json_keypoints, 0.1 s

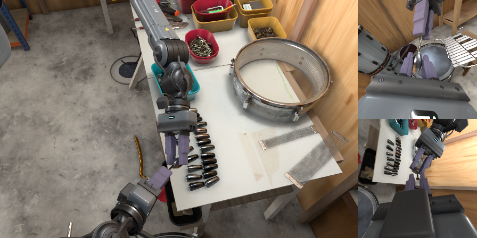R 509 -39 312, 23 89 -40, 27 34 90, 16. L 526 22 284, 23 -89 -40, -87 0 -50, 26. Base. Camera 613 -285 939, -14 54 -83, 97 25 0
{"right": {"points": [481.1, -145.8, 360.6, 504.0, -45.5, 296.4, 513.4, -33.4, 328.5]}, "left": {"points": [498.5, 128.1, 331.9, 506.2, 21.6, 272.4, 546.4, 21.7, 295.7]}, "base": [0.0, 0.0, 0.000]}

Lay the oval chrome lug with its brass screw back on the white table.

{"right": {"points": [481.6, -145.5, 361.0, 512.3, -47.0, 297.3, 505.6, -31.2, 328.4]}, "left": {"points": [498.6, 128.0, 332.1, 517.9, 21.6, 279.1, 535.2, 21.6, 289.1]}}
